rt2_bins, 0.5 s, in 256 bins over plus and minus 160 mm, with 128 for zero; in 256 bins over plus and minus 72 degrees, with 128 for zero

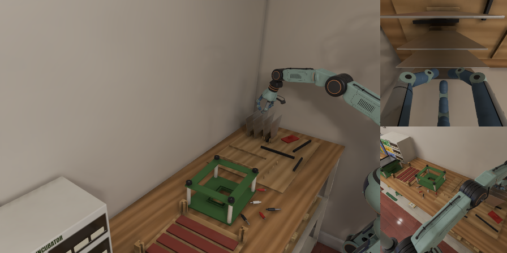R 743 -178 1014, 31 0 -95, 47 87 15, 20, tips 0 -20 145, 16 9 144, -15 8 144. Base. Camera 57 1498 1739, 54 -72 -44, -80 -60 2

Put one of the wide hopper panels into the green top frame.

0 127 127 115 129 128 128 202 128 122 130 136 132 131 120 133 132 128 128 128
